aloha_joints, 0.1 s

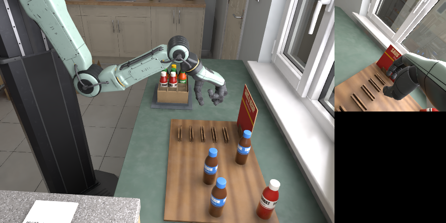R joints -41 14 105 12 -80 -15, 477 419 980, 2 5 -100, 53 85 5, 35, tips 19 29 149, 31 84 150, 8 83 150, -13 49 80. Torso joints 743. Base. Camera 944 -266 1467, -59 58 -55, 70 72 1
[-0.707, 0.242, 1.831, 0.202, -1.401, -0.264, 0.31, 0.019, 0.029, 0.149, 0.031, 0.084, 0.150, 0.008, 0.083, 0.150, -0.013, 0.049, 0.080, 0.743, 0.000, 0.000, 0.000]

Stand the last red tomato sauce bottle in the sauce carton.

[-0.627, 0.292, 1.763, 0.207, -1.386, -0.289, 0.31, 0.019, 0.028, 0.148, 0.031, 0.084, 0.150, 0.008, 0.083, 0.150, -0.013, 0.049, 0.079, 0.743, 0.000, 0.000, 0.000]
